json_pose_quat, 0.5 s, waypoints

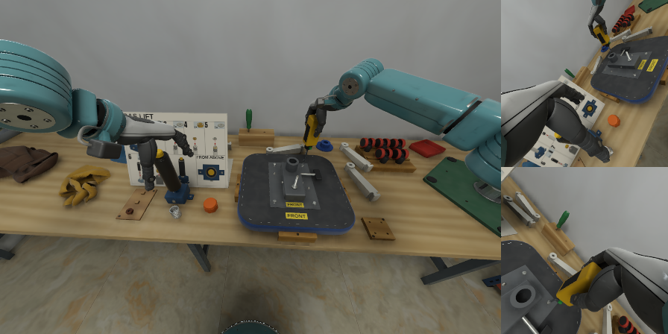R 685 -217 1023, 1 1 -100, 99 14 1, 35, tips 15 21 124, 24 71 125, 6 71 125. L 431 182 1078, 0 0 -100, -91 41 0, 96, tips 15 12 123, 21 -106 124, 4 -106 125. Base. Camera 161 1 1337, 72 1 -69, 1 -100 0
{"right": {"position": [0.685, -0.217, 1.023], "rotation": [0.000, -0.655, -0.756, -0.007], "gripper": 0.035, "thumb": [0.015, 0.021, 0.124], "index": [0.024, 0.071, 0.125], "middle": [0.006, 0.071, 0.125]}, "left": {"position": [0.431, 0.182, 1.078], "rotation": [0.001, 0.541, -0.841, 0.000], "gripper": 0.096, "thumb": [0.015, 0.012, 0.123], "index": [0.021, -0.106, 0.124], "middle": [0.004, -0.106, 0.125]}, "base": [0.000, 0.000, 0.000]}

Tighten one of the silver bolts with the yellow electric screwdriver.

{"right": {"position": [0.685, -0.218, 1.016], "rotation": [0.002, -0.655, -0.756, -0.003], "gripper": 0.020, "thumb": [0.020, 0.063, 0.107], "index": [0.021, 0.048, 0.118], "middle": [0.005, 0.050, 0.116]}, "left": {"position": [0.432, 0.182, 1.078], "rotation": [0.002, 0.541, -0.841, 0.000]}}
